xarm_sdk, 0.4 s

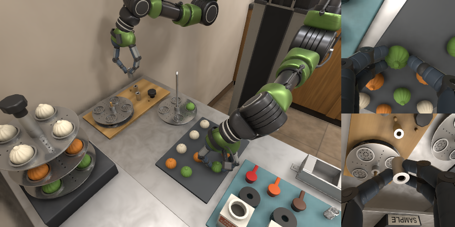R 583 -212 167, 15 26 -95, -67 73 10, 10, tips 0 -13 144, 12 14 146, -12 14 146. L 574 248 42, 0 0 -100, 68 -73 0, 25, tips 0 21 145, 12 -21 146, -12 -21 147. Base. Camera 876 417 575, -44 -57 -70, -77 64 -3
right.set_servo_cartesian([583.1, -212.3, 167.4, 174.2, 16.5, -139.1])
right.set_gripper_position(68)
right.move_thumb(0.0, -13.1, 144.2)
right.move_index(11.5, 14.0, 145.9)
right.move_middle(-11.5, 14.1, 146.0)
left.set_servo_cartesian([574.2, 247.8, 41.6, -179.9, -0.1, 42.8])
left.set_gripper_position(169)
left.move_thumb(0.0, 21.2, 144.8)
left.move_index(11.5, -21.2, 146.1)
left.move_middle(-11.5, -21.0, 146.8)
base.move(0.0, 0.0, 0.0)

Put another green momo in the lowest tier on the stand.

right.set_servo_cartesian([582.8, -212.4, 167.9, 174.2, 16.5, -139.1])
right.set_gripper_position(0)
right.move_thumb(0.0, 1.0, 138.2)
right.move_index(11.5, 1.9, 140.9)
right.move_middle(-11.5, 1.1, 141.0)
left.set_servo_cartesian([573.4, 167.1, 77.8, -179.8, 0.0, 33.5])
left.set_gripper_position(70)
left.move_thumb(0.0, 14.5, 142.6)
left.move_index(11.5, -17.0, 145.0)
left.move_middle(-11.5, -14.7, 145.3)
